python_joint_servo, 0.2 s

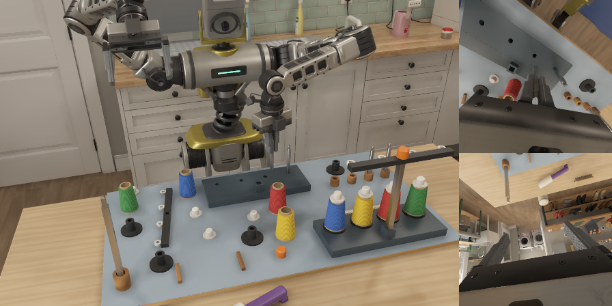R joints -16 137 44 91 112 -65 35, 516 -278 1358, 72 0 -70, 0 100 0, 110. L joints 115 28 -109 118 -73 75 -77, 347 73 1032, 0 1 -100, -33 95 1, 11. Torso joints 450. Base. Camera 1401 -265 1652, -85 17 -50, 22 98 -4
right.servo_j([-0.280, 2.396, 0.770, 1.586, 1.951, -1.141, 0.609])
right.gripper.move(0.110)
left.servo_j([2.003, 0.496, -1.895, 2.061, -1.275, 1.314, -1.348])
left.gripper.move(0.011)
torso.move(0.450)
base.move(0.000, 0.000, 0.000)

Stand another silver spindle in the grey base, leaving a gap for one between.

right.servo_j([-0.281, 2.395, 0.770, 1.587, 1.950, -1.140, 0.609])
left.servo_j([1.978, 0.337, -1.874, 2.005, -1.279, 1.274, -1.283])
left.gripper.move(0.000)
